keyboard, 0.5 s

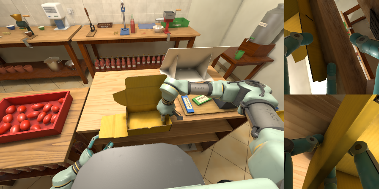R 124 547 329, 1 100 0, -100 1 -8, 6, tips 0 -22 143, 6 -3 145, -2 -2 144. L -189 610 215, 70 -5 71, 4 100 4, 67, tips 0 41 147, 36 -21 147, -36 -21 147. Base. Camera 1415, 0 73 68, 100 0 0

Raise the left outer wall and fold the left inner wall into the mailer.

R> z27 L> d3 r46 s2 e4 j1
